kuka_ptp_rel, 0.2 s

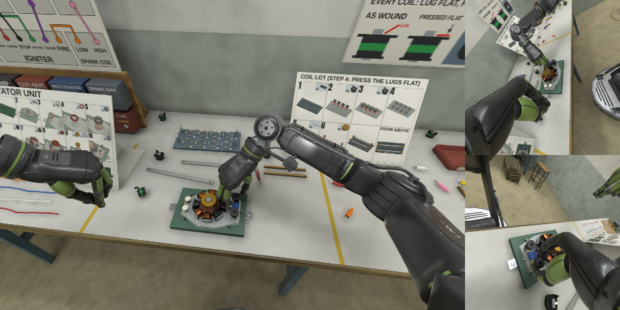R joints 59 28 -62 88 95 -84 -65, 432 -50 866, 1 0 -100, -45 89 0, 32, tips 15 24 124, 24 71 125, 7 70 125, -10 41 65, -22 39 60. L joints 76 81 -67 123 110 -66 -29, 360 247 1005, -1 0 -100, -35 93 0, 0, tips 16 -46 123, 24 -50 126, 6 -47 124, -10 -42 58, -22 -41 53. Torso joints 407. Base. Head -6 46. Camera 103 -7 1377, 69 -7 -72, -10 -100 0

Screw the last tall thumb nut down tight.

R: PTP_REL {A1 2.33, A2 -3.97, A3 -1.63, A4 -5.99, A5 2.42, A6 -7.77, A7 -12.87}
R: GRIP(23.7)
R: SET_thumb({thumb_x -0.1, thumb_y 3.9, thumb_z 0.0})
R: SET_index({index_x 0.1, index_y -5.3, index_z -0.1})
R: SET_middle({middle_x 0.0, middle_y -4.8, middle_z 0.1})
R: SET_ring({ring_x 0.0, ring_y -0.5, ring_z 2.3})
L: PTP_REL {A1 0.04, A2 0.01, A3 0.02, A4 0.14, A5 -0.05, A6 0.00, A7 0.14}
